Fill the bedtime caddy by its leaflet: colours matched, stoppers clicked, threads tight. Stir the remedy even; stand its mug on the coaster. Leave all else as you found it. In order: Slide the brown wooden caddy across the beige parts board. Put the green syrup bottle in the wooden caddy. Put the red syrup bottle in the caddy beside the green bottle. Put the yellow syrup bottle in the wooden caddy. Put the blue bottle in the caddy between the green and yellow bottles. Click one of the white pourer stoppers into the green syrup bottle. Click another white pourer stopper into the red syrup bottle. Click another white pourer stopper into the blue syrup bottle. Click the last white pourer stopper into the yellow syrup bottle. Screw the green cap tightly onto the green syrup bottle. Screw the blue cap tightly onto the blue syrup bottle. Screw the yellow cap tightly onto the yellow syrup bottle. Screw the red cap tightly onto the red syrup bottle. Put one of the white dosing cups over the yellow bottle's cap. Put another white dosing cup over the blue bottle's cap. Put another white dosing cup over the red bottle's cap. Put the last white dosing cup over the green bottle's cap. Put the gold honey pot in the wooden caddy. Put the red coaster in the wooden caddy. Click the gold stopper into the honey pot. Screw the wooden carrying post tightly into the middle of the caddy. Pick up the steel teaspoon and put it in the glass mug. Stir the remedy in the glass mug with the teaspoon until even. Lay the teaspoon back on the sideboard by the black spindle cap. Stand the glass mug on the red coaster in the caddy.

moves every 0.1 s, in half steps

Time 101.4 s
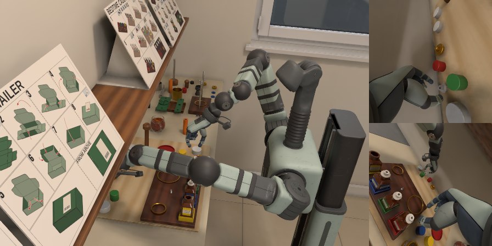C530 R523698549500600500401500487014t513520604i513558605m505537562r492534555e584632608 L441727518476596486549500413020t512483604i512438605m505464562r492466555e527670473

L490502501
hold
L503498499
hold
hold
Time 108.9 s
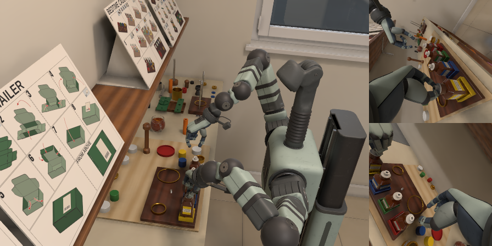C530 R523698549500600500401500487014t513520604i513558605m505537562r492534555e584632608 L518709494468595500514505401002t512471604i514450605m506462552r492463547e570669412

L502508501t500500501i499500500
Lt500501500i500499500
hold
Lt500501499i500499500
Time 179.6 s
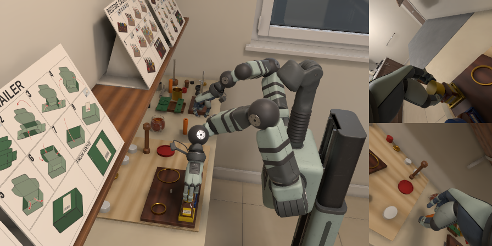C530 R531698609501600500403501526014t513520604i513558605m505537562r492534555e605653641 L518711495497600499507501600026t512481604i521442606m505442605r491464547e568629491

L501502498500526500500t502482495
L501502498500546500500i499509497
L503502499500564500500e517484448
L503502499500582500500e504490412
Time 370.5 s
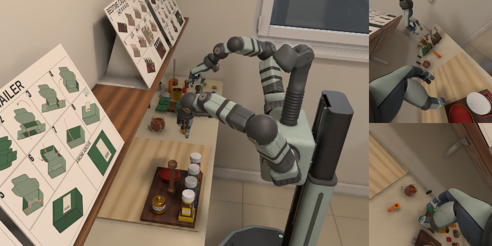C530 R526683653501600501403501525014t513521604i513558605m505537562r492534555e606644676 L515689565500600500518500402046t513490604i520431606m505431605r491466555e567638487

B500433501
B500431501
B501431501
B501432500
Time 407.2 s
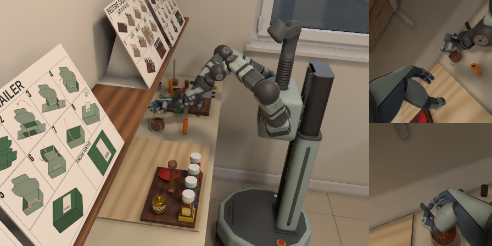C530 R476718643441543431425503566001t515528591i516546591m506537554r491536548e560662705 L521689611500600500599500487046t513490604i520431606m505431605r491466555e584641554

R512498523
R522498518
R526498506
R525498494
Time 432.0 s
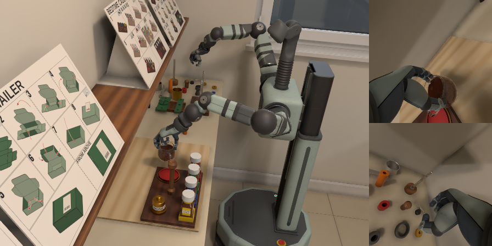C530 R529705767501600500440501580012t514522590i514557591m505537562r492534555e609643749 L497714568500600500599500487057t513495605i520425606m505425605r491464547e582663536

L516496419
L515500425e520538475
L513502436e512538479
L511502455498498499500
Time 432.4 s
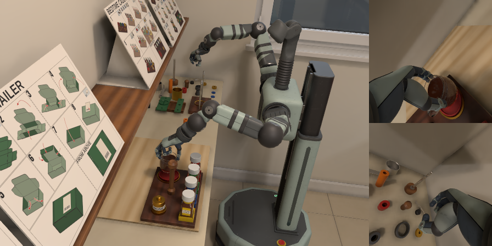C530 R529705767501600500440501580012t514522590i514557591m505537562r492534555e609643749 L500714552500600501599500487057t513495605i520425606m505425605r491464547e587671530

L508498475
L506496490
hold
hold
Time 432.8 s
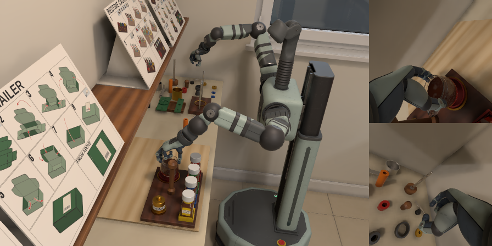C530 R529705767501600500440501580012t514522590i514557591m505537562r492534555e609643749 L500714548500600500599500488057t513495605i520425606m505425605r491464547e588672529

hold
hold
hold
hold
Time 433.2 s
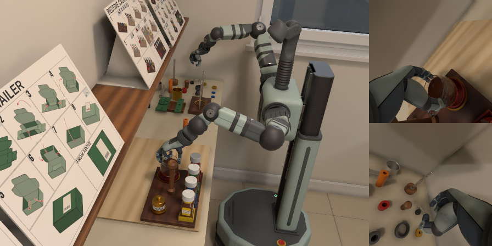C530 R529705767501600500440501580012t514522590i514557591m505537562r492534555e609643749 L500714548500600500599500488057t513495605i520425606m505425605r491464547e588672529

hold
hold
L502496504
hold
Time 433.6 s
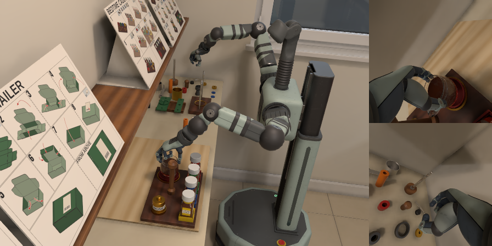C530 R529705767501600500440501580012t514522590i514557591m505537562r492534555e609643749 L500714548500600500599500488057t513495605i520425606m505425605r491464547e588672529

hold
hold
hold
hold
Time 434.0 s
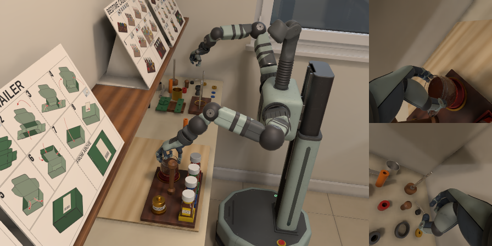C530 R529705767501600500440501580012t514522590i514557591m505537562r492534555e609643749 L500714548500600500599500488057t513495605i520425606m505425605r491464547e588672529

hold
hold
hold
hold
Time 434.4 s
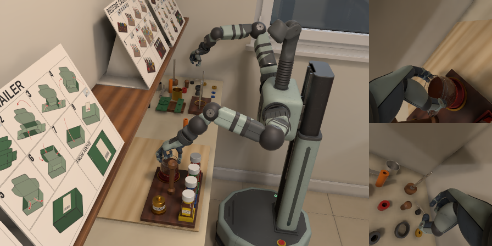C530 R529705767501600500440501580012t514522590i514557591m505537562r492534555e609643749 L500714548500600500599500488057t513495605i520425606m505425605r491464547e588672529

L498506503499502502500
L496514507
L497518505
L501516503
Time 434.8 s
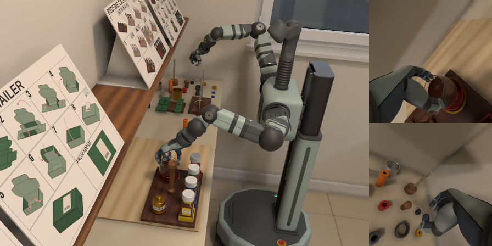C530 R529705767501600500440501580012t514522590i514557591m505537562r492534555e609643749 L499717549500600499599500487057t513495605i520425606m505425605r491464547e588673529

L503508499
L504502500
hold
hold
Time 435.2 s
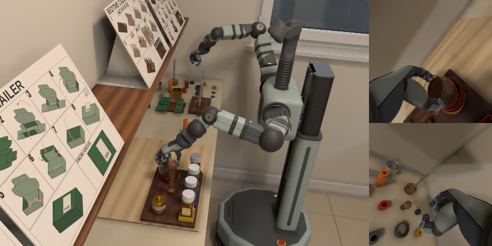C530 R529705767501600500440501580012t514522590i514557591m505537562r492534555e609643749 L499718549499600499599501487057t513495605i520425606m505425605r491464547e588674528

L503500499t501474497i498513500m500514498
L503502499t500490500i499505500m500505500
L502500501t500501500i500499500m500499500
hold
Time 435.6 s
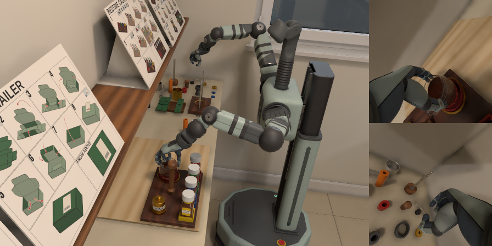C530 R529705767501600500440501580012t514522590i514557591m505537562r492534555e609643749 L499718549499600499599501487059t513496605i520424606m505424605r491464547e588674528

Li500499500m500499500
Lt501500500i500499500
L503498499t500502500i500498500m500498500
Lt500507500i500493500m500494500r500501502
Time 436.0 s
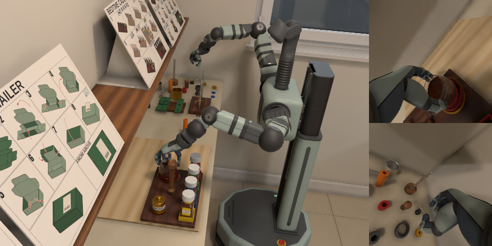C530 R529705767501600500440501580012t514522590i514557591m505537562r492534555e609643749 L499718549499600499599500487063t513498605i520422606m505422605r491464547e588674528

Lt500508500i500493500m500493500r500502505
Lt500505500i500496500m500496500r500502505
L502498501t500501500i499500500m500499500r500501505
L503492502i499502500m500501500r500500504
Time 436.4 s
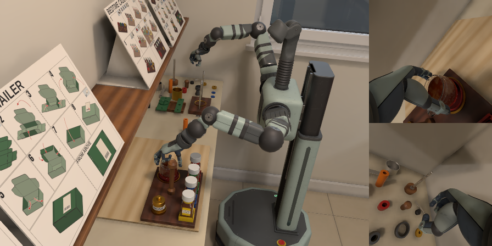C530 R529705767501600500440501580012t514522590i514557591m505537562r492534555e609643749 L499718549499600499599500487076t513505605i520416606m505416605r491466552e588674528

L504480505r500500503
L509464512t500504499i500496499m500496500
L517448526t500506499i500493499m500493500
L530440544
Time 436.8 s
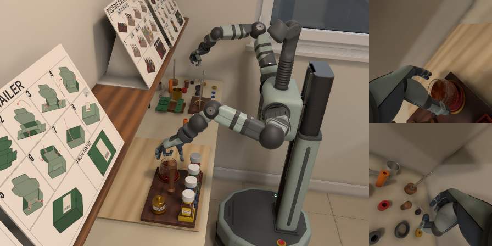C530 R529705767501600500440501580012t514522590i514557591m505537562r492534555e609643749 L501712552499600500599501487080t513508604i520413605m505413606r491466555e588670529

L543438561
L556444571
L560448575
L561452576
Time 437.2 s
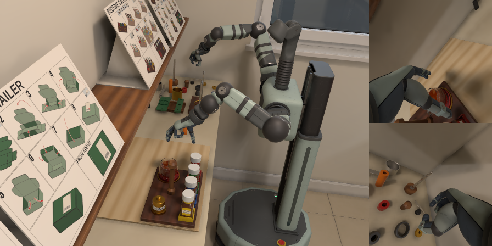C530 R529705767501600500440501580012t514522590i514557591m505537562r492534555e609643749 L512699566499600499599501488080t513510603i520411604m505410605r491466555e592664531

L561454576
L556458571
L547462561
L538472546
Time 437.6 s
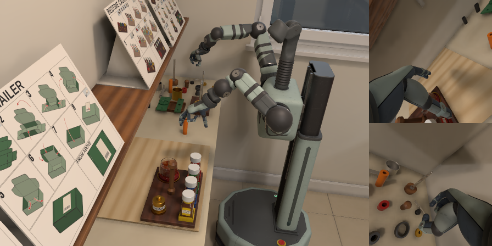C530 R529705767501600500440501580012t514522590i514557591m505537562r492534555e608643749 L524691582499600499599501488080t513510603i520411604m505410605r491466555e594656535

L525482529
L514490515503500499500
hold
hold
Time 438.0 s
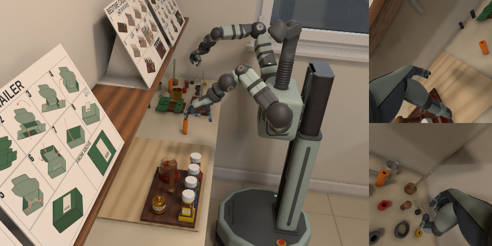C530 R529705767501600500440501580012t514522590i514557591m505537562r492534555e608643749 L527688586499600500599501488080t513510603i520411604m505410605r491466555e594654536

hold
hold
hold
hold
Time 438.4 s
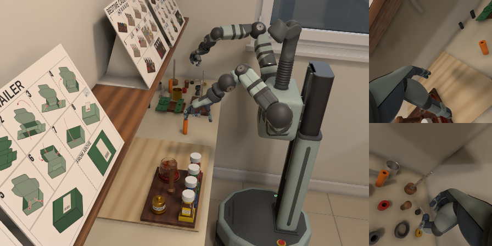C530 R529705767501600500440501580012t514522590i514557591m505537562r492534555e608643749 L527688586499600500599501488080t513510603i520411604m505410605r491466555e594654536

hold
hold
hold
hold
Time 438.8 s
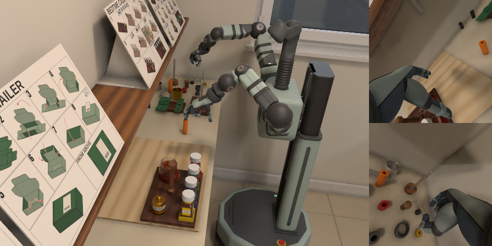C530 R529705767501600500440501580012t514522590i514557591m505537562r492534555e608643749 L527688586499600500599501488080t513510603i520411604m505410605r491466555e594654536

hold
hold
hold
hold
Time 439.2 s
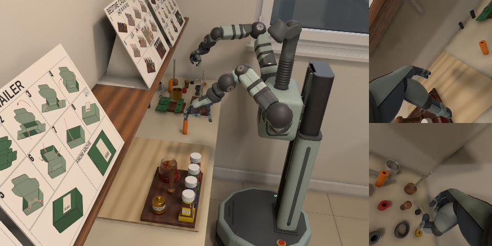C530 R529705767501600500440501580012t514522590i514557591m505537562r492534555e609643749 L527688586499600500599501488080t513510603i520411604m505410605r491466555e594654536

hold
hold
hold
hold
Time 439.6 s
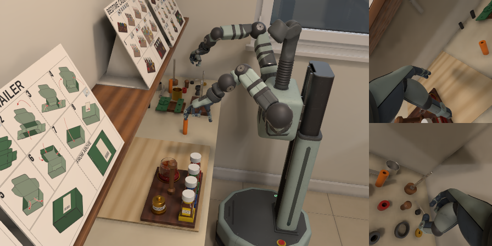C530 R529705767501600500440501580012t514522590i514557591m505537562r492534555e609643749 L527688586499600500599501488080t513510603i520411604m505410605r491466555e594654536

hold
hold
hold
hold
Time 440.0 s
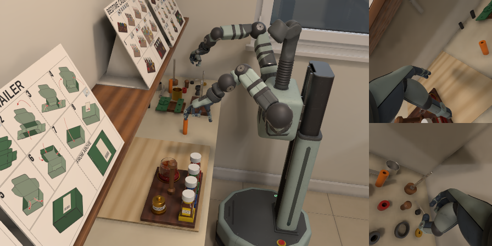C530 R529705767501600500440501580012t514522590i514557591m505537562r492534555e608643749 L527688586499600500599501488080t513510603i520411604m505410605r491466555e594654536

done
